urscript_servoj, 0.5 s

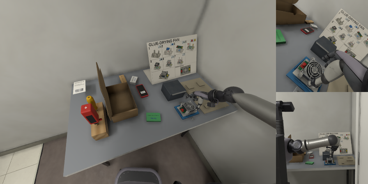R joints 143 74 19 99 -51 -37 -21, 486 -296 79, -10 23 -97, 92 38 0, 51, tips 13 -4 104, 12 82 105, 5 37 62, -8 34 55. Torso joints 718. Base. Head 2 50. Camera 128 1 587, 65 3 -76, 4 -100 0
servoj([2.5029, 1.2842, 0.3235, 1.7219, -0.8896, -0.6397, -0.3649])
rq_move(94)
set_thumb([0.013, -0.004, 0.104])
set_index([0.012, 0.082, 0.105])
set_middle([0.005, 0.037, 0.062])
set_ring([-0.008, 0.034, 0.055])
set_torso([0.718])
set_base([0.000, 0.000, 0.0000])
set_head([0.0406, 0.8648])

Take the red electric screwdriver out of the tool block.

servoj([2.5097, 1.2822, 0.3223, 1.7232, -0.8909, -0.6439, -0.3604])
rq_move(72)
set_thumb([0.013, -0.008, 0.104])
set_index([0.015, 0.087, 0.105])
set_middle([0.004, 0.045, 0.090])
set_ring([-0.009, 0.034, 0.075])
set_base([0.000, 0.000, -0.0005])
